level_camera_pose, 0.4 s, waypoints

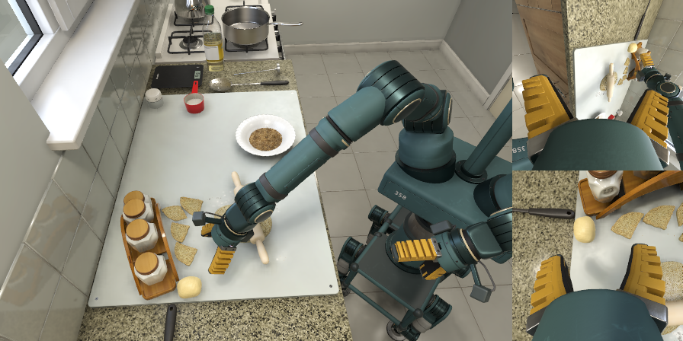R -115 733 363, -55 82 -16, -27 0 96, 72. L 306 644 288, -71 71 0, -71 -71 0, 87. Camera 847, -1 76 64, 100 1 0
R471683341445582484473500596072 L577661322429571500429429500087

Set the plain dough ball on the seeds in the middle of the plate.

R467689332445582484473500596070 L576661322429571500429429500087
